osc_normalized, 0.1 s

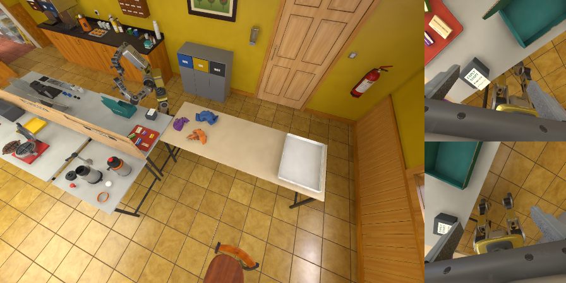R 336 -57 431, 0 0 -100, 0 -100 0, 110. L 334 232 382, 0 0 -100, 0 -100 0, 110. Base. Camera -258 1919 1733, -13 -49 -86, -96 28 -1

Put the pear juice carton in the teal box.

[0.002, 0.002, -0.026, 0.000, 0.000, 0.000, -1.00, 0.000, 0.001, -0.025, 0.000, 0.000, 0.000, -1.00, 0.000, 0.000, 0.000]
